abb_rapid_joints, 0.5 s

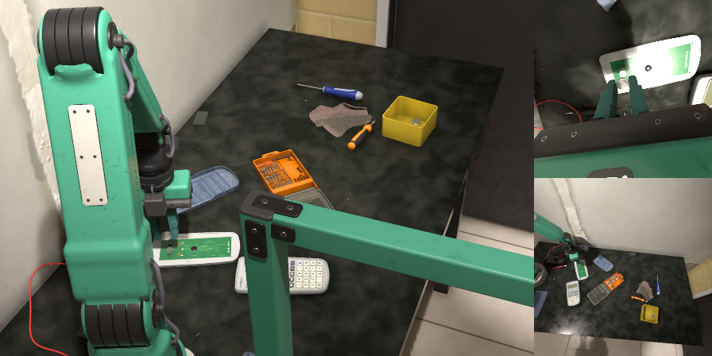R joints -25 13 135 32 -1, 281 128 54, 0 0 -100, 43 -90 0, 19. Camera -434 -443 920, 68 35 -65, 41 -91 -5
MoveAbsJ [-24.5,12.6,135.1,32.2,-0.7], vmax, fine, tool0;
g_MoveTo 18.5;

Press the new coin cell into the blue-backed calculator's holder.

MoveAbsJ [-24.5,17.2,135.5,27.2,-0.7], vmax, fine, tool0;
g_MoveTo 10.0;
